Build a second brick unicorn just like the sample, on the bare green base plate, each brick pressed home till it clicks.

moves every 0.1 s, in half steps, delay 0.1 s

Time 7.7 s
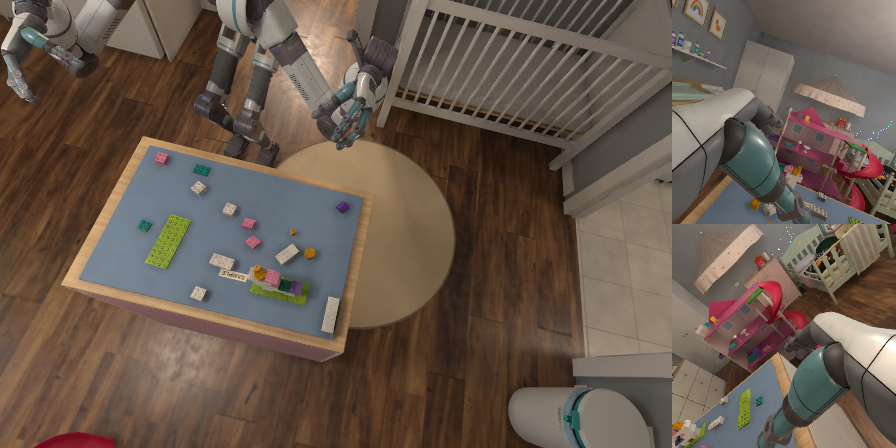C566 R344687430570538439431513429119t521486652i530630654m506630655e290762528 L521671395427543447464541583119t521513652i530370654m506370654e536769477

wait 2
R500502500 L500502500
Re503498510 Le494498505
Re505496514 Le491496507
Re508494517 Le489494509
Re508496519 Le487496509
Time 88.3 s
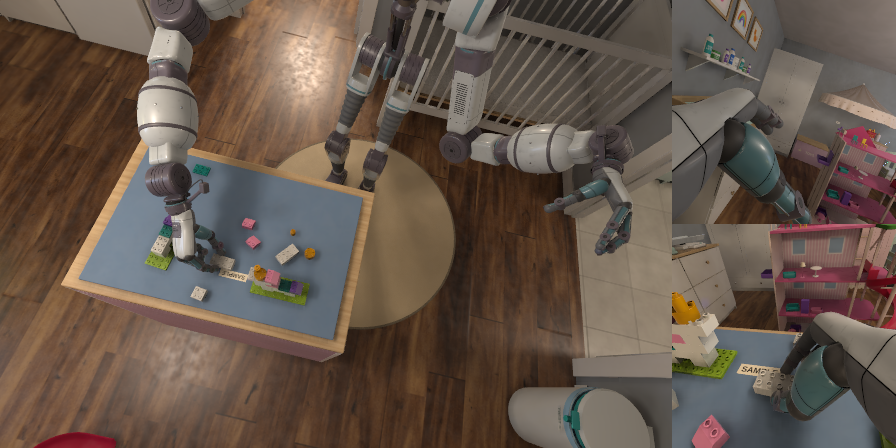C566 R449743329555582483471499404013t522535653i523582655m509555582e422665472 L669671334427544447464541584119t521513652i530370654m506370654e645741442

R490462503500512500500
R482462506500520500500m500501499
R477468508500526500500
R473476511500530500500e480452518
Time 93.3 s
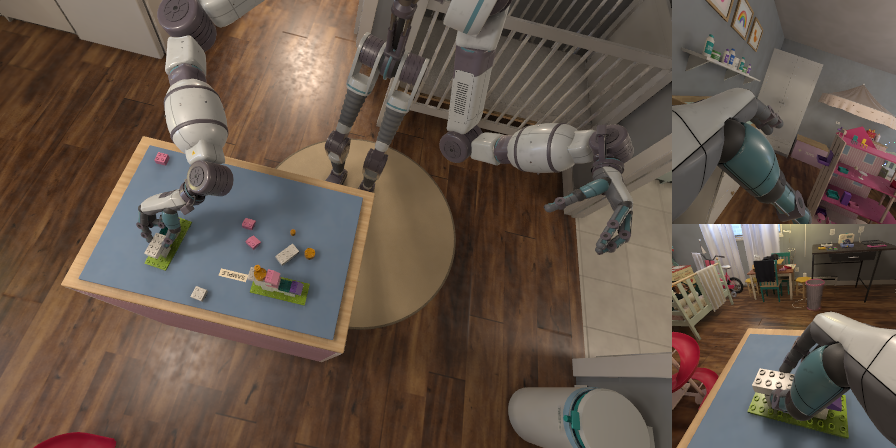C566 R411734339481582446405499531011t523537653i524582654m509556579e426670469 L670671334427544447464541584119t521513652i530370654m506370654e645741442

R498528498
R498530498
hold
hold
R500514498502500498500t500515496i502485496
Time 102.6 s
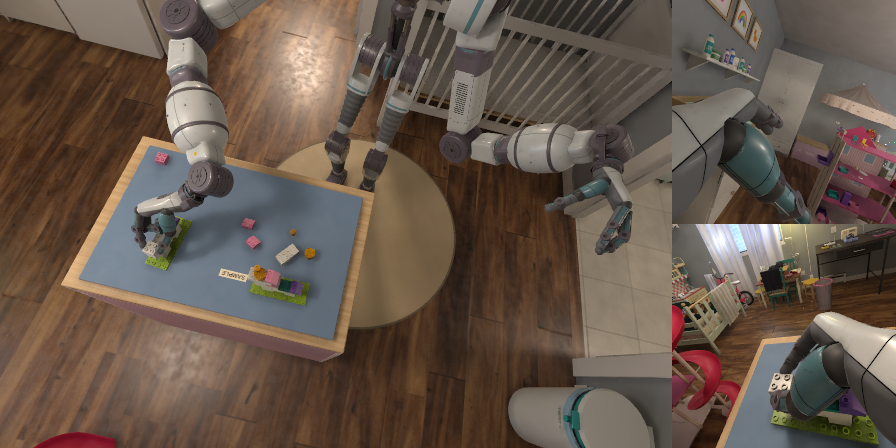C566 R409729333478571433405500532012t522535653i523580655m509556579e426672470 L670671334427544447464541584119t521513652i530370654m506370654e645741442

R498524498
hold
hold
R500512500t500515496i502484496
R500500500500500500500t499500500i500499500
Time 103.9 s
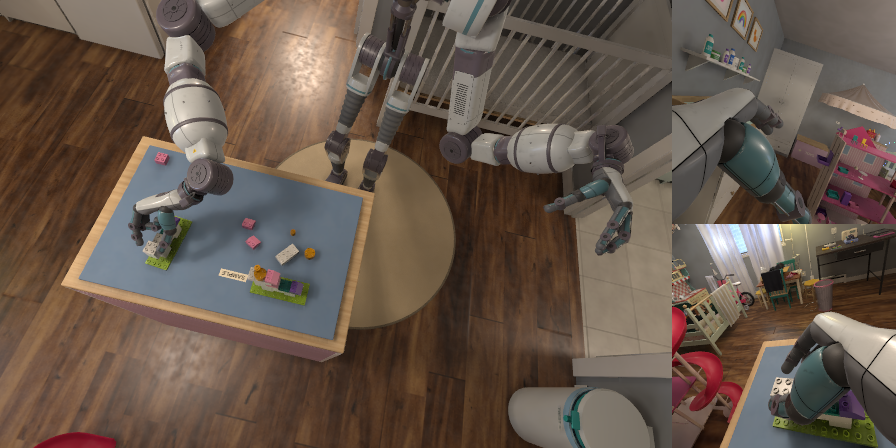C566 R410724334478571433405500531027t522525653i522591654m509555585e424670471 L669671334427544447464541584119t521513652i530370654m506370654e645741442

R538466520506498497500t500495500m500500507e489480507
R570484535510498497500t500498500e491490511
R591506549514498495500m499501503e497504510
R602512552514498495500e501510506
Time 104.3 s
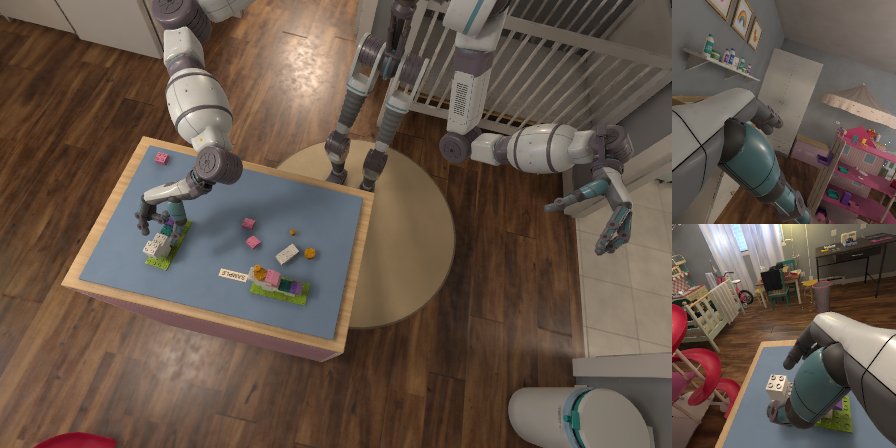C566 R419720339479574436405500530034t522520653i522596655m509554592e423667472 L669671334427544447464541584119t521513652i530370654m506370654e645741442

R604516554514498495500m500500501e504512502
R604522554514498497500e508516497
R602522552514498497500e511518493
R604526552516498494500e515522489
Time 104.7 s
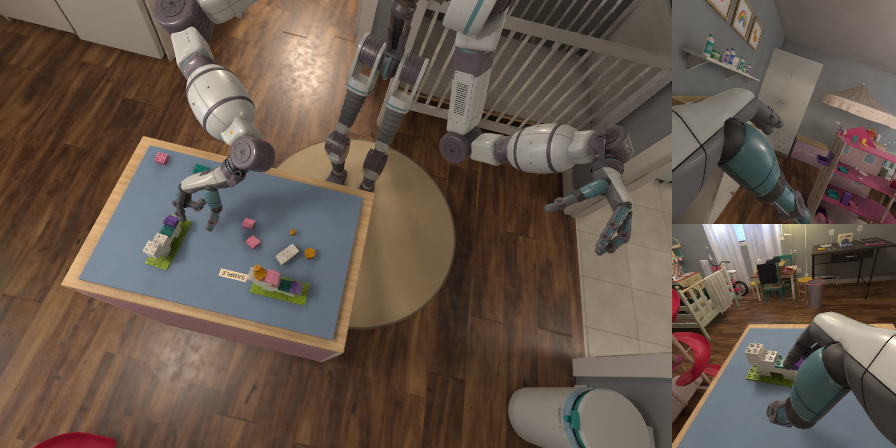C566 R442723352483580443404500529034t522520653i522596655m509555593e424670473 L669671334427544447464541584119t521513652i530370654m506370654e645741442

R604530552516498494500e517524486
R599530551514498495500e519526484
R587530544512498497500e521526484
R572530537512498497500e519524486
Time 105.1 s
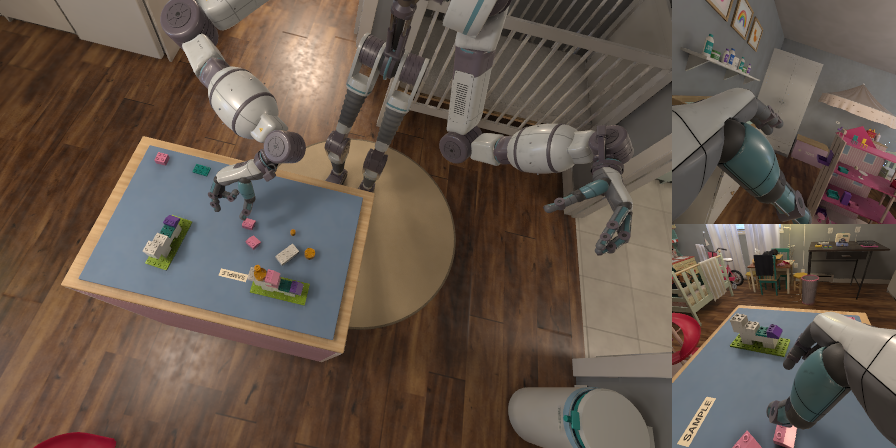C566 R460728362486585449404500527034t522520653i522596655m509555593e426674471 L669671334427544447464541584119t521513652i530370654m506370654e645741442

R551526525510498497500
R534524517
R517514508
hold
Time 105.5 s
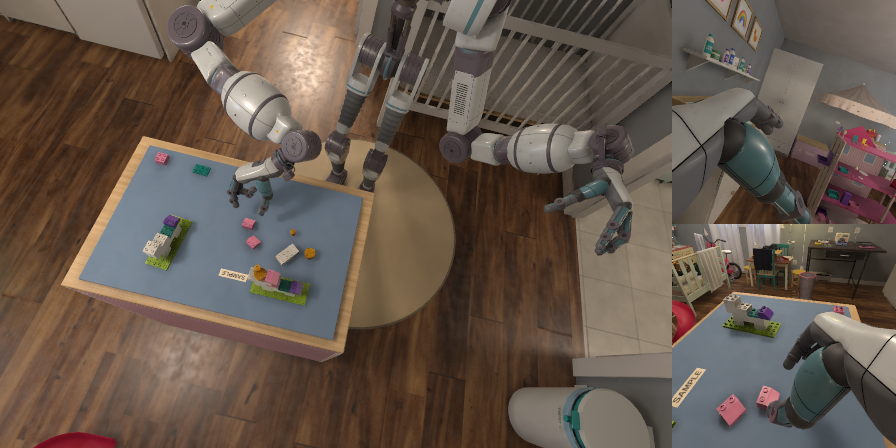C566 R470733367487587453404500526034t522520653i522596655m509555593e430679469 L669671334427544447464541584119t521513652i530370654m506370654e645741442

hold
hold
R497518490t500502500i500498500
R496532482502500498500t500505500i500495500
R496546476
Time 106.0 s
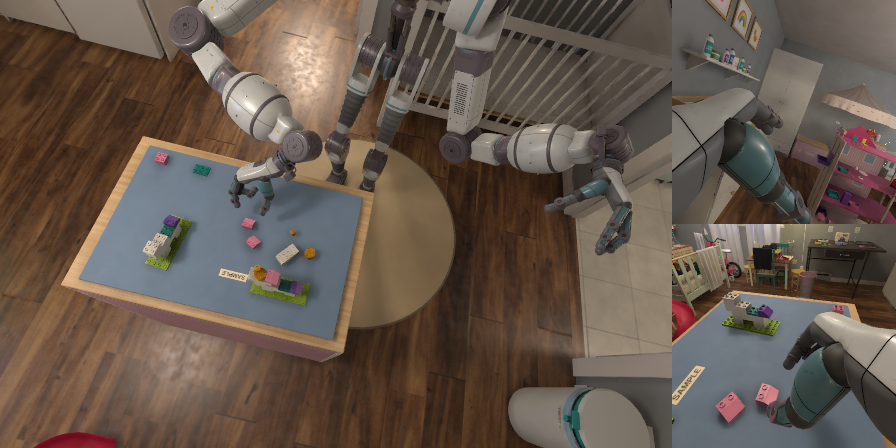C566 R469735366487588453404500526033t522521653i522595655m509555593e431680468 L669671334427544447464541584119t521513652i530370654m506370654e645741442

R496544474502498500500t500504500i500496500e513508487
R496540478t500506499i501493499m500500499
R494526484t500499500i500499500m499500500
R497514494t500501500i500498500m499500500
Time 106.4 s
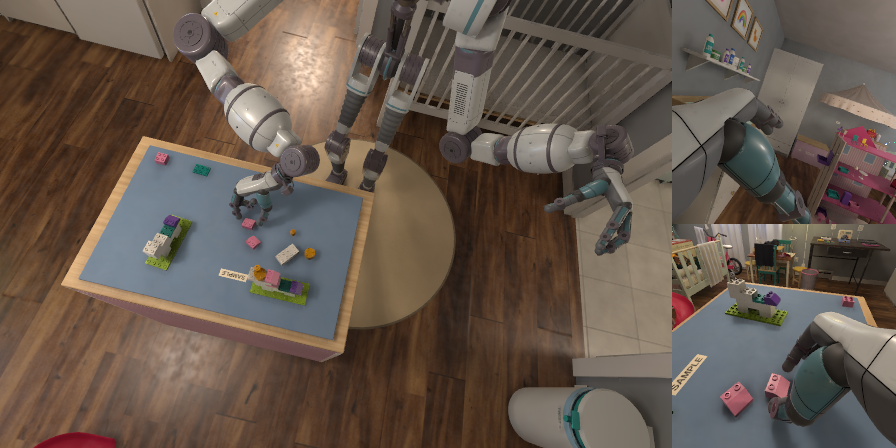C566 R469743361488588455403500526023t522528653i522588654m509554592e433682466 L669671334427544447464541584119t521513652i530370654m506370654e645741442

R500504498t500499501i500502501m500500501
Ri500501500
hold
Rt500502500i500497500
Rt500506499i500496500
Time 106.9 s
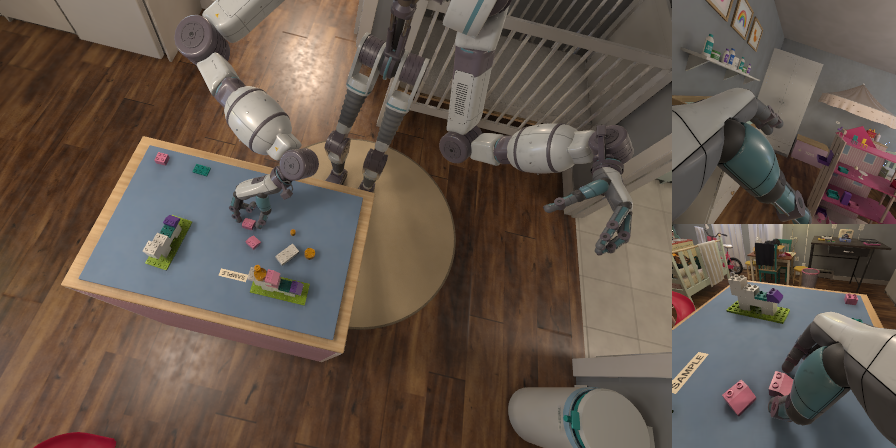C566 R468745361488588455403500526025t522526654i522589655m508554593e433682466 L669671334427544447464541584119t521513652i530370654m506370654e645741442

Rt500506500i500495500
Rt500505500i501495500
Rt500504500i501495500
Rt499504500i500495500
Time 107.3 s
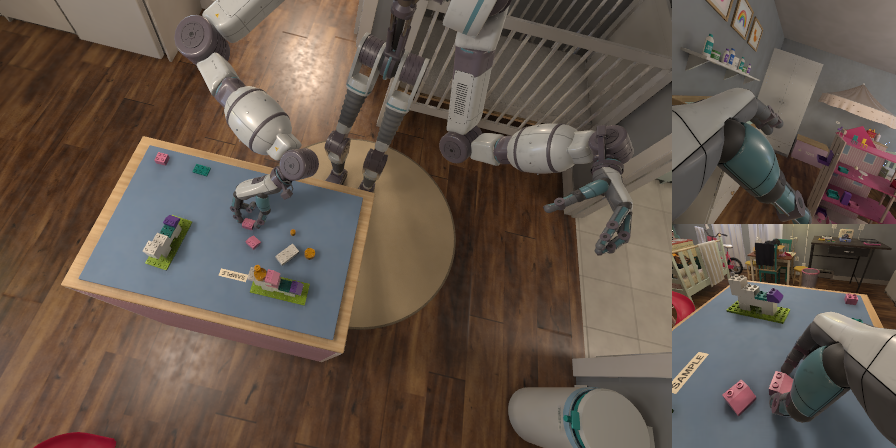C566 R468745361488588454403500526016t522533653i523584655m509554593e433682466 L669671334427544447464541584119t521513652i530370654m506370654e645741442

Rt500501500i500498500
Rt500505498i500495498m500500498
Rt501510497i501490497m500499496
Rt501512497i502489497
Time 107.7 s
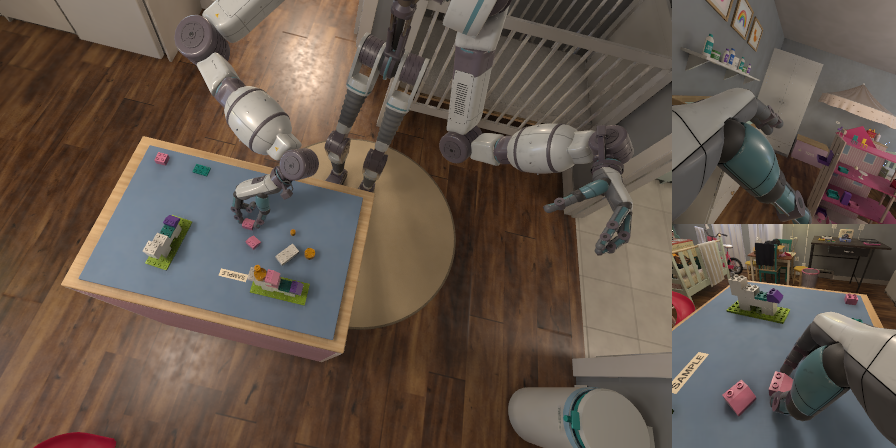C566 R468745361488588454403500526014t521534653i523582654m509554592e433682466 L669671334427544447464541584119t521513652i530370654m506370654e645741442

Rm500500496
Rm500500496
Rm500500496
Rm500500496
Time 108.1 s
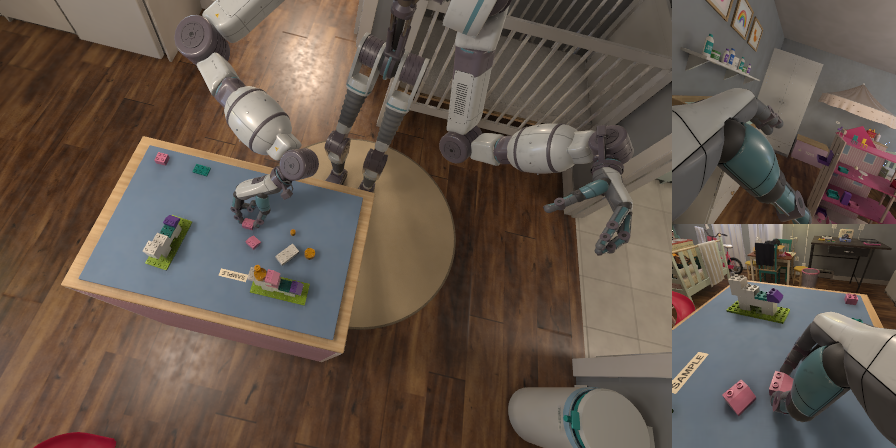C566 R468745361488588454403500526013t522534653i524581654m509554587e433682466 L669671334427544447464541584119t521513652i530370654m506370654e645741442

hold
R500490500m500500496
R498478498
R485462495m500501497
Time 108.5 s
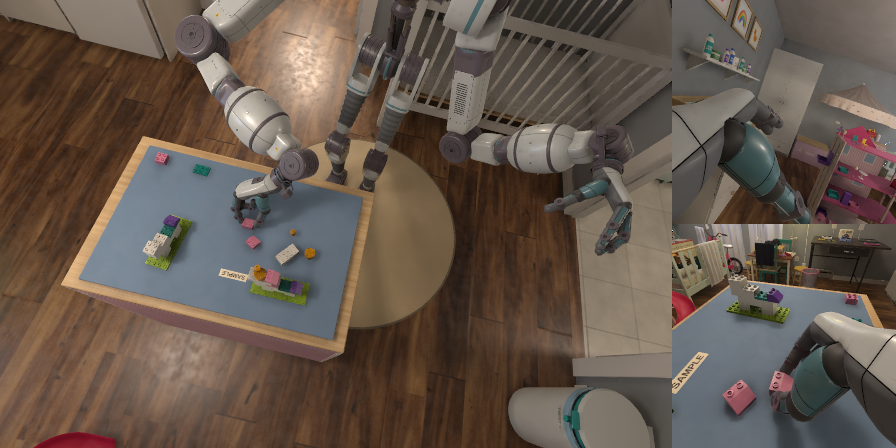C566 R468744361488588455403500526013t521534653i524581654m509554583e433682466 L669671334427544447464541584119t521513652i530370654m506370654e645741442

R469450491e482470502
R438444480500502500500e475458506
R413444472m500501498e471454511
R398450468e471458515
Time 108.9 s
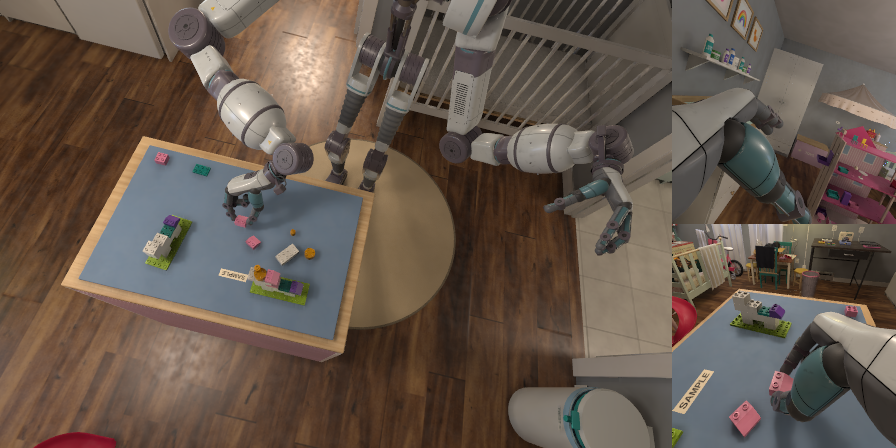C566 R460733358488588454404500526013t521534653i524581654m509555580e428674467 L670671334427544447464541584119t521513652i530370654m506370654e645741442

R396454468500502500500e475462514
R394458466e479464510
R394462464500502500500e483466508
R392470464e486472505
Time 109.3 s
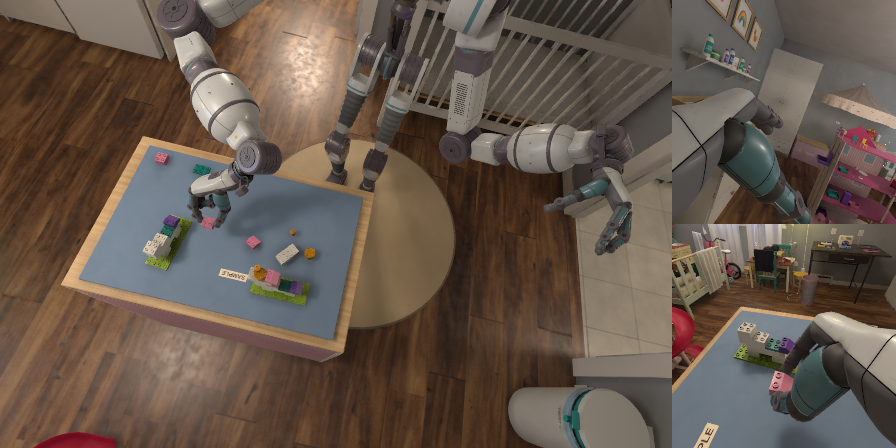C566 R441725351487588455404500527014t521534653i524581654m509556578e425669469 L669671334427544447464541584119t521513652i530370654m506370654e645741442

R394474464498502502500e490476501
R403482471e494480499
R421492477
R444500483
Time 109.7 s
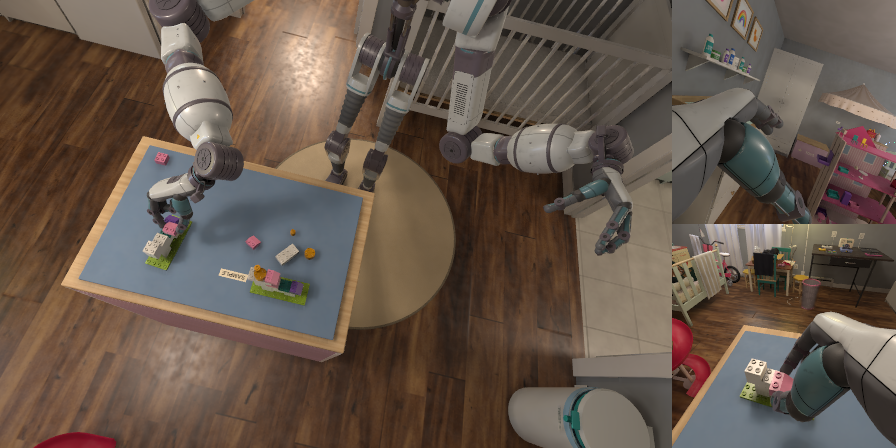C566 R420721344487588455404500528014t521535653i524581654m509556578e423663469 L669671334427544447464541584119t521513652i530370654m506370654e645741442

R467512489
R485512493
hold
hold
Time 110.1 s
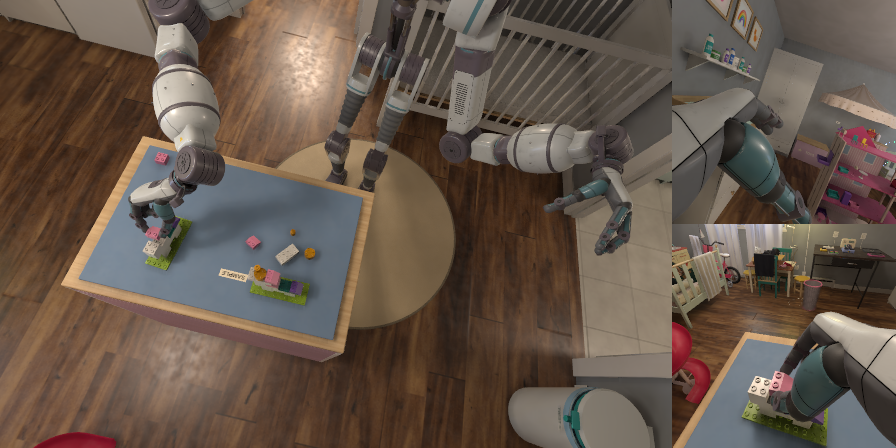C566 R412721341486588455404500528014t521535653i524581654m509556578e423663469 L669671334427544447464541584119t521513652i530370654m506370654e645741442

hold
R502506500500504500500t502511498i501490498
R502508498500506500500
R502510496500506498500
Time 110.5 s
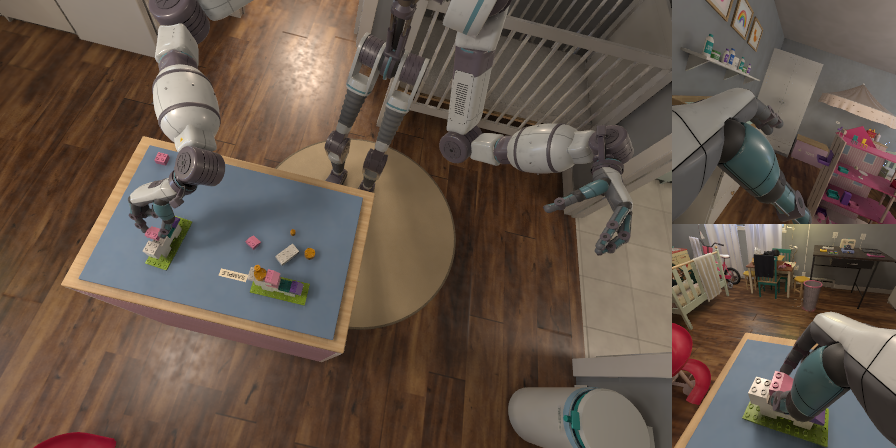C566 R412722341486588455404500529014t522535653i523582654m509556578e423663469 L669671334427544447464541584119t521513652i530370654m506370654e645741442

R502508498500506498500
R502514500
R502520500
R500522498
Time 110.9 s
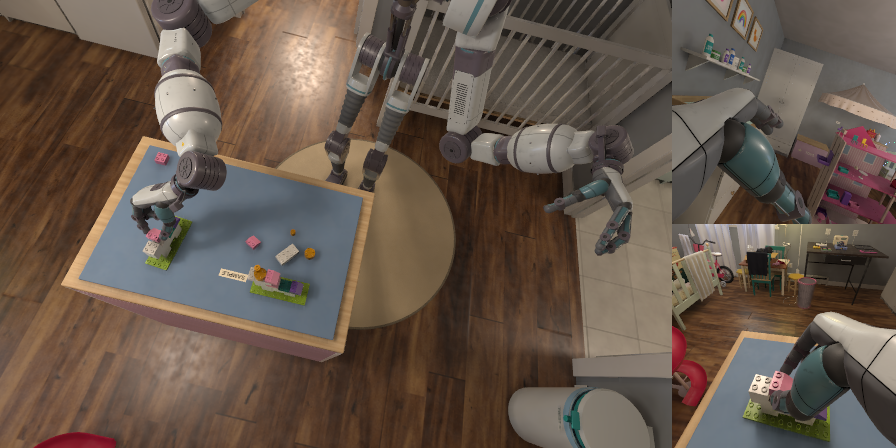C566 R412724341485588455406501533013t522535653i523582655m509556578e425665467 L669671334427544447464541584119t521513652i530370654m506370654e645741442

R498520498
R498514498
R500510500
R500508500
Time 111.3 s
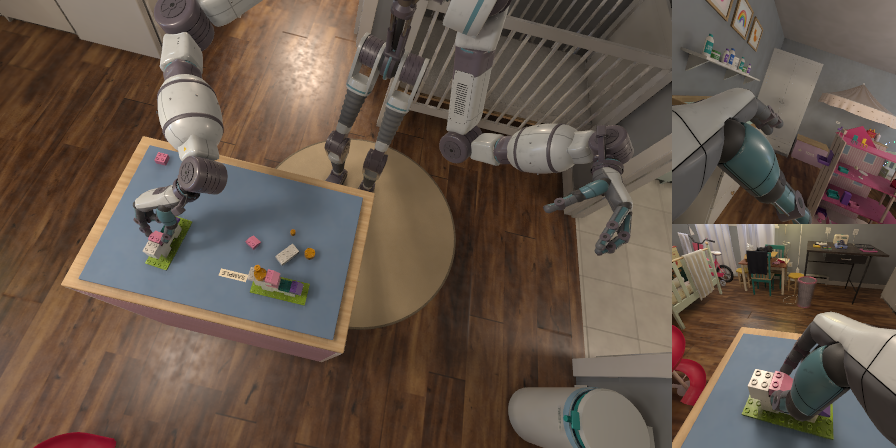C566 R412728340485588455406501533013t522535653i523582655m509556578e426667467 L669671334427544447464541584119t521513652i530370654m506370654e645741442

R500508500e498496498
R500508500
hold
hold
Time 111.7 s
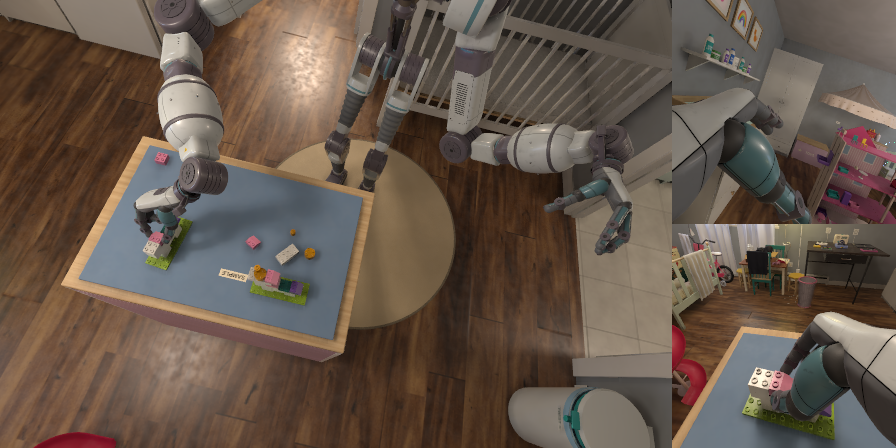C566 R412728340485588455405500533013t522535653i523582655m509556578e425666467 L670671334427544447464541584119t521513652i530370654m506370654e645741442

hold
R500510500t502513497i502486496m500500501
R500514500t502522493i503477492m500500502
R500518500t503528491i504472490m500500501
R500522498t503529490i505471490
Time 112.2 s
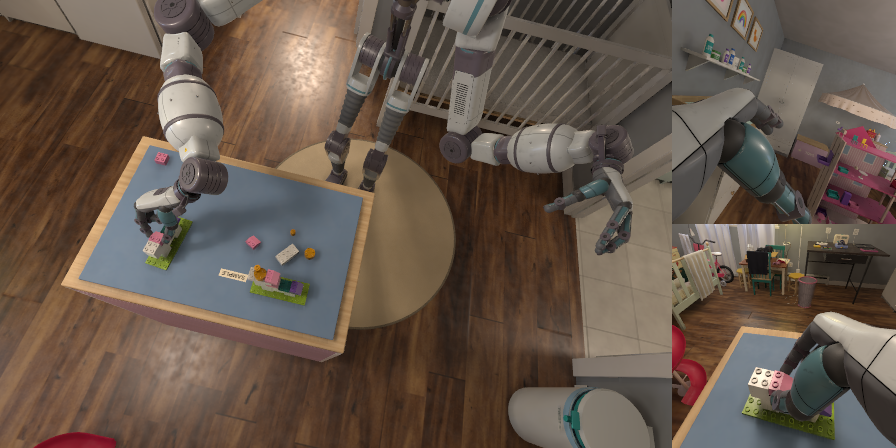C566 R412729340485588455405500533012t522535653i523581654m509556579e425667467 L670671334427544447464541584119t521513652i530370654m506370654e645741442

R500522498
R500524500502500500500m500500499
R498526498
R498526496
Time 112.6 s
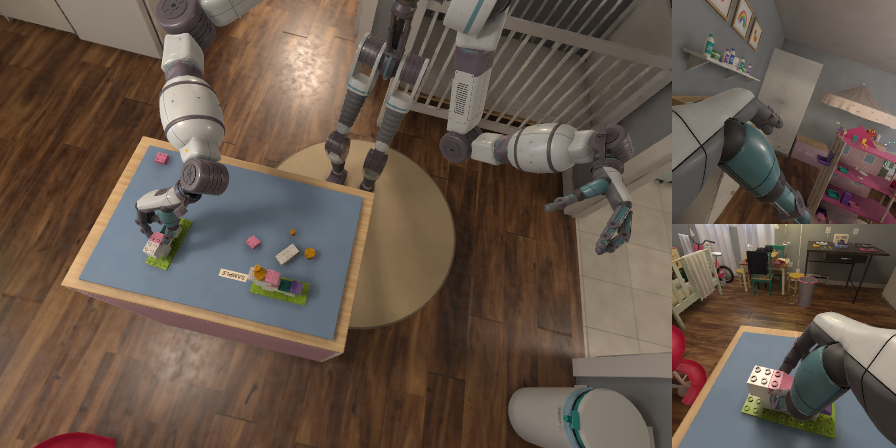C566 R412730341484588455406500533012t524536653i525581654m509556579e426667467 L670671334427544447464541584119t521513652i530370654m506370654e645741442

hold
hold
R500512500502500500500t500515496i501485496
R500502502t499500500i500499500
R500500500500500500500t500499500i500501500
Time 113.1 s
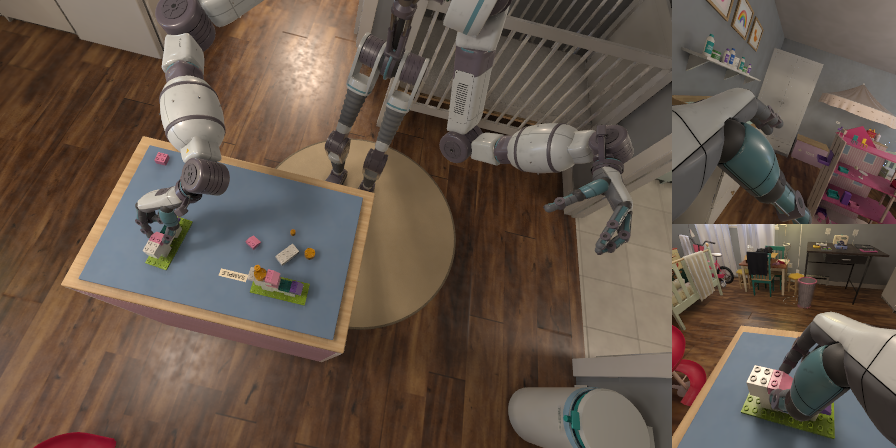C566 R412730341484588455406500533013t524535653i525582655m509556579e425667467 L670672334427544447464541584119t521513652i530370654m506370654e645741442

R500500500
Rt500500499
R500496500t500499500i500501500
R500488500t500495500i500504500m500500501
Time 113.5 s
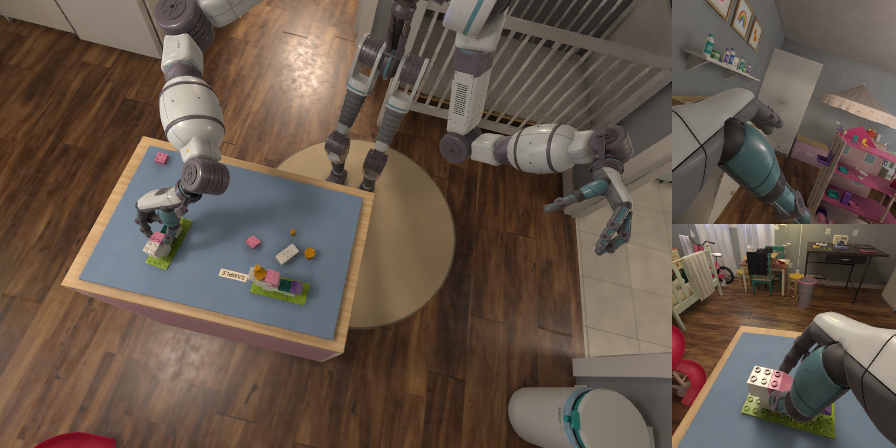C566 R412729341484588455406500533016t524533653i525584655m509556579e425667467 L669671334427544447464541584119t521513652i530370654m506370654e645741442

R500476500t499490500i498509499m500499506
R500462500t498488500i497511499m500498509e494478499
R502448502i497507500m500498509e492472501
R512430499502490500500m500500507e485466508
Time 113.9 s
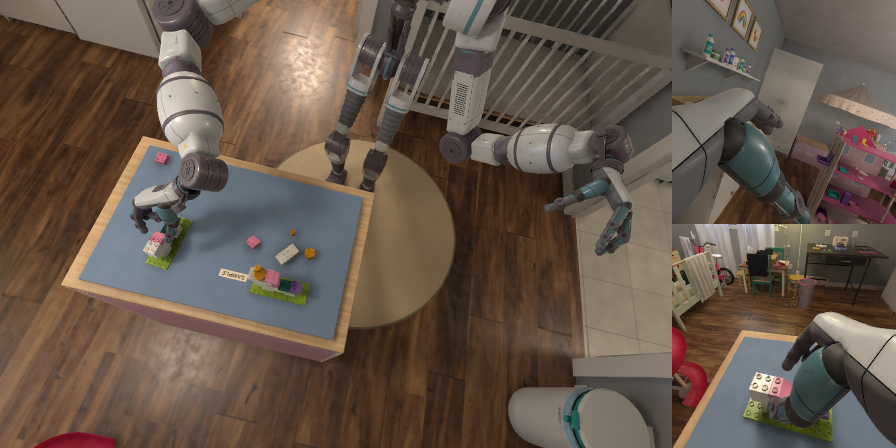C566 R412723341484588455406500533031t523523653i523594654m509554586e425665467 L669671334427544447464541584119t521513652i530370654m506370654e645741442

R522424498504480500500m500501505e479464516
R532430497504470498500e476464522
R536440497506464497500
R540458496506458499500m500500501
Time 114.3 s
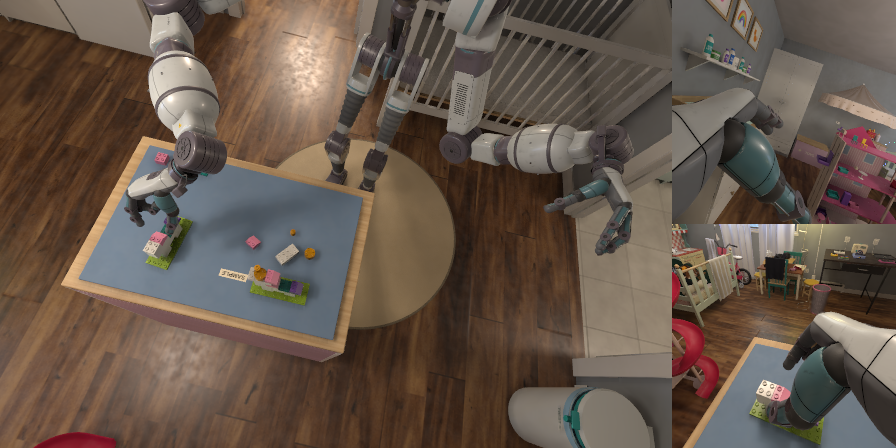C566 R417709340491589454402500518034t522520653i522595655m509554592e421658470 L669671334427544447464541584119t521513652i530370654m506370654e645741442

R540468494506458499500
R540474494504458500500
R540478494504460498500
R540482496506460499500e488480521
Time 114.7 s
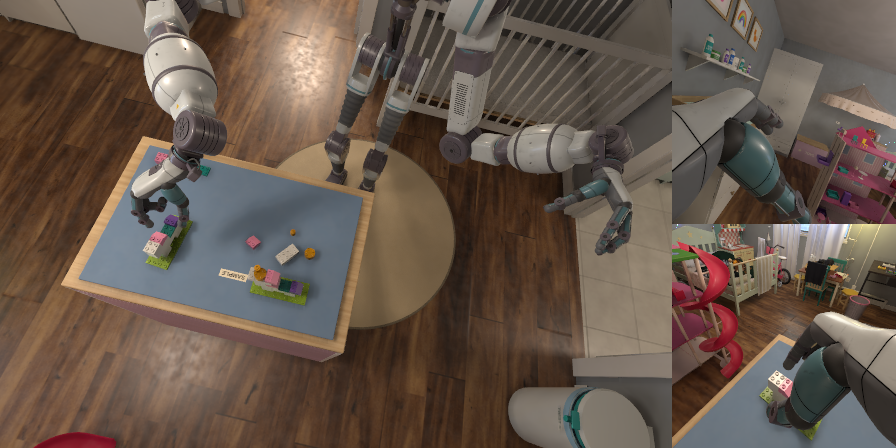C566 R427701339506590458401499485034t522520653i522595655m509554593e417653476 L669671334427544447464541584119t521513652i530370654m506370654e645741442

R542486494506458499500e490480517
R542486494504458500500e491484515
R542492494504460500500e491490513
R541492492504460502500
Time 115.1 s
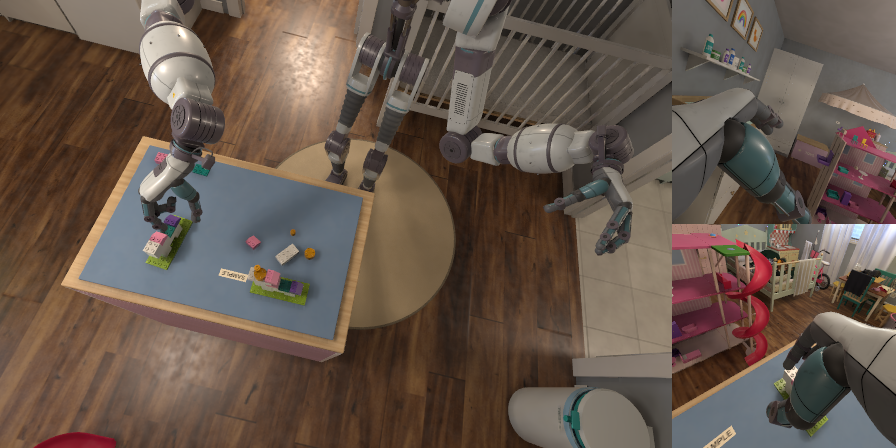C566 R435699339515592464408500461034t522520653i522595655m509554593e415650478 L669671334427544447464541584119t521513652i530370654m506370654e645741442

R541494492504458502500
R541494492504458502500
R542496494504460502500
R542500494504460502500
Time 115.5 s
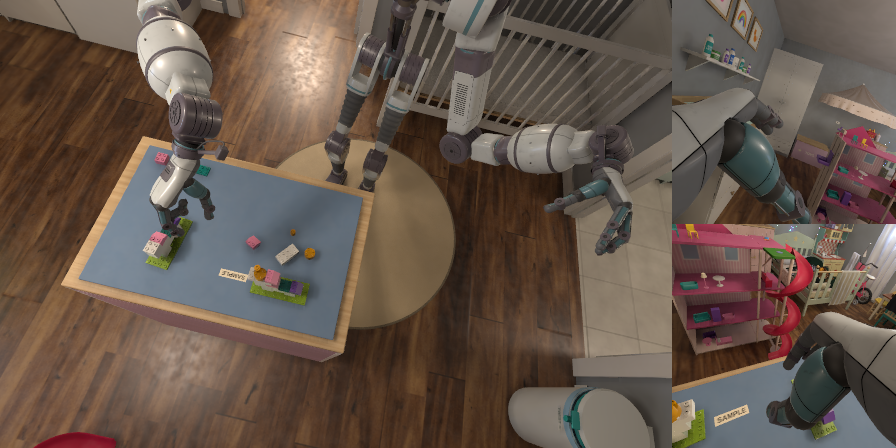C566 R445697337523593473425500434034t522520653i522595655m509554593e414649479 L669671334427544447464541584119t521513652i530370654m506370654e645741442

R541502492504460502500e502490496
R541502492504458502500e501488492
R543502492502458502500e503490490
R546508494502460504500
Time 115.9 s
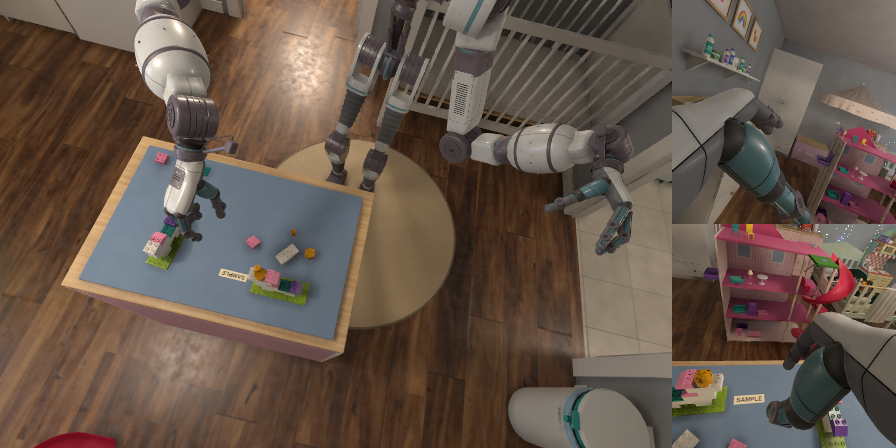C566 R454698336528594483448500415034t522520653i522595655m509554593e415647478 L669671334427544447464541584119t521513652i530370654m506370654e645741442

R545504492502460504500
R545508492502460504500
R545512492502458502500
R543512492502460504500
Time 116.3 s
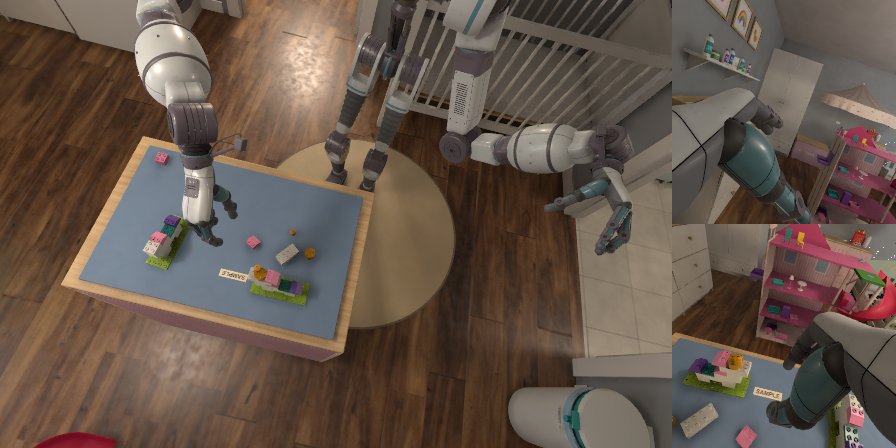C566 R464699335529596492474500403034t522520653i522595655m509554593e416647474 L669671334427544447464541584119t521513652i530370654m506370654e645741442

R544514494502460504500
R546514494500460504500e513504473
R546518494500458504500e515506470
R548520493500458504500e519510466
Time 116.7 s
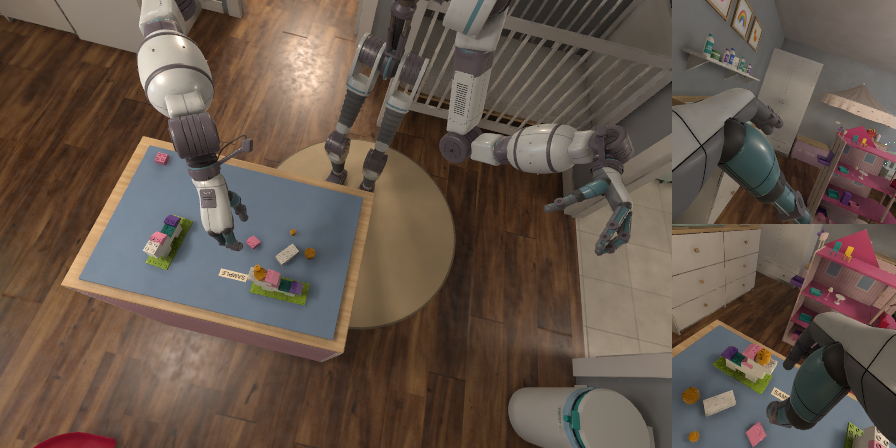C566 R472701334527596500499500400034t522520653i522595655m509554593e419648470 L669671334427544447464541584119t521513652i530370654m506370654e645741442

R546524494500460504500
R548528493500460504500
R546530494500460504500
R548538493498458504500
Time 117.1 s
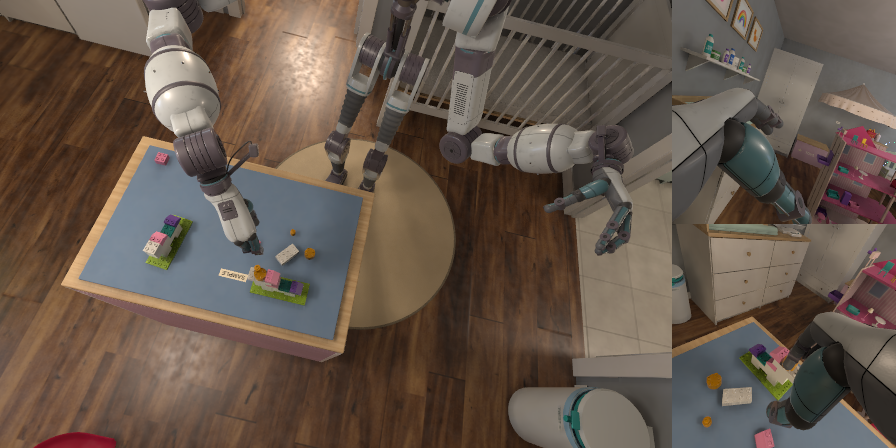C566 R482707333522597508531501405034t522520653i522595655m509554593e424652461 L669671334427544447464541584119t521513652i530370654m506370654e645741442

R548544493498458504500
R548558493498460504500
R544570494498462504500e539536462
R536576497498470502500e535536470
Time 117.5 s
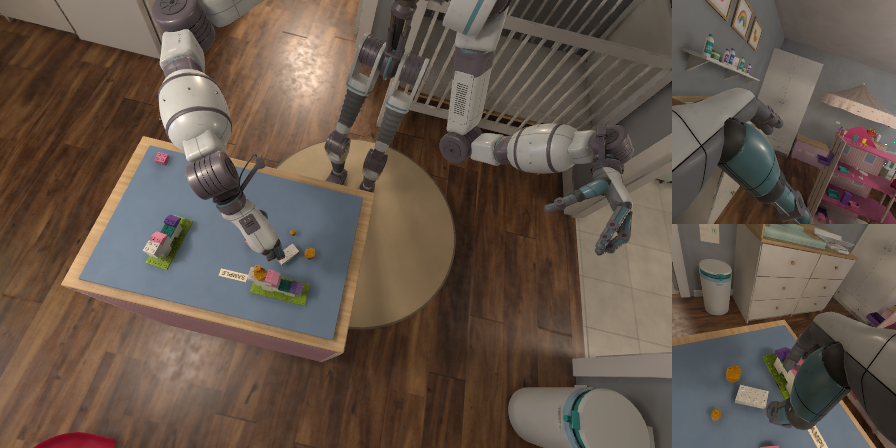C566 R491719332516598512556500417034t522520653i522595655m509554593e432659453 L669671334427544447464541584119t521513652i530370654m506370654e645741442

R524572498498478502500e528534479
R512560499e519530488
R504544502500496500500e512522495
R500520500
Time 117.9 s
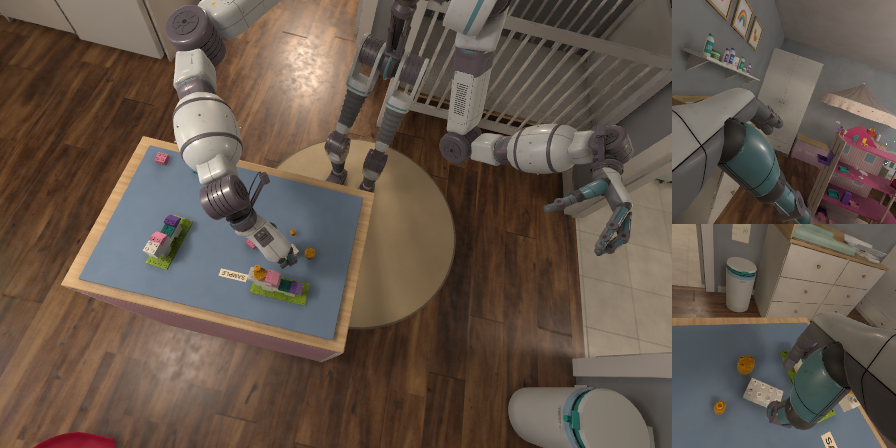C566 R495731332514598513564500424034t522520653i522595655m509554593e436665450 L669671334427544447464541584119t521513652i530370654m506370654e645741442

hold
hold
hold
R500514502500498500500t500501500i500499500
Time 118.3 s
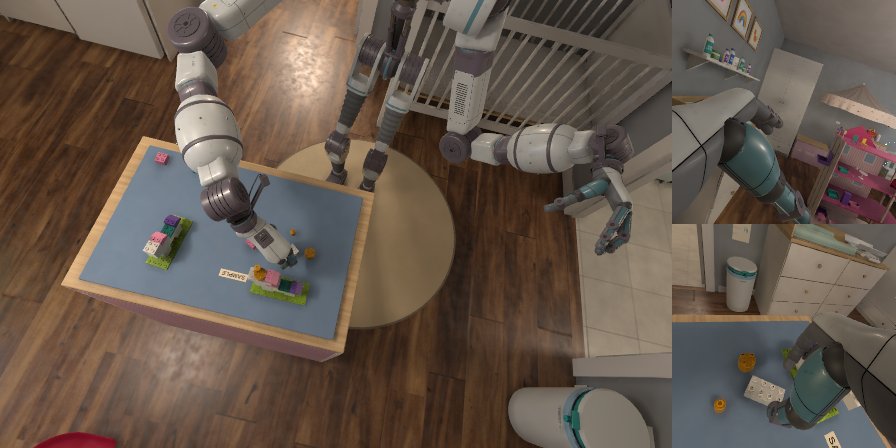C566 R495732332515598512564500423034t522520653i522595655m509554593e437666450 L669671334427544447464541584119t521513652i530370654m506370654e645741442

R500530504t499505500i500495500
R503544506500498498500
R504544504498498498500i500496500
R504538504t500501500
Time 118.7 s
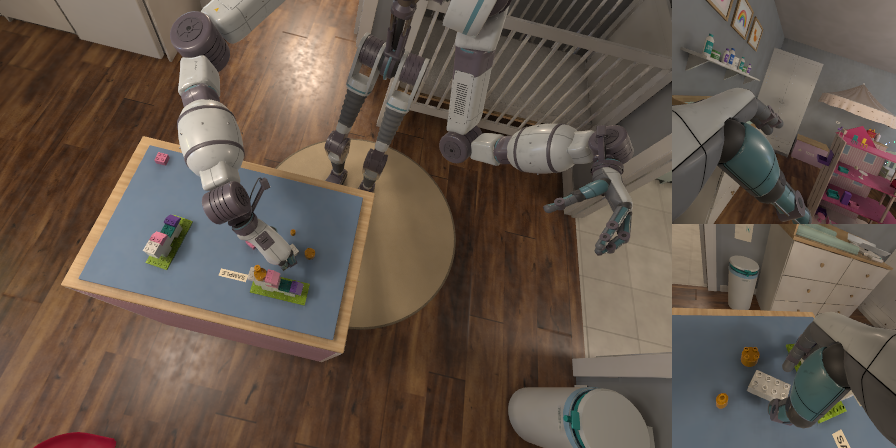C566 R495739333515598512566499424028t521524653i522591655m509554593e438670451 L669671334427544447464541584119t521513652i530370654m506370654e645741442

R504530504t501509499i501490498m500500497
R502514502t500501500i500499500m499500500
Rt500503500i500497500m499500500
Rt499497501i499505501m500500502
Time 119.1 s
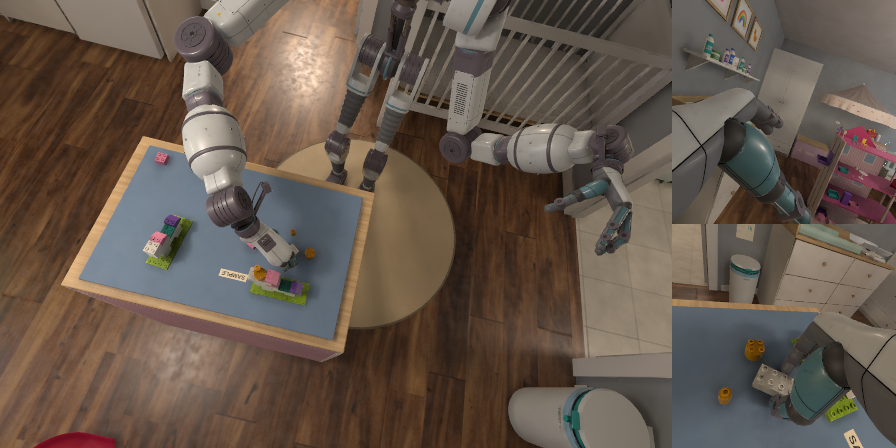C566 R496743334515598512566499425023t521527653i522588655m508554593e439672451 L669671334427544447464541584119t521513652i530370654m506370654e645741442

Rt500498501
Rt500500501i500499500
Rt500505500i500495500
Rt500507500i501495500
Rt500506499i501495500
Rt500505500i501495500
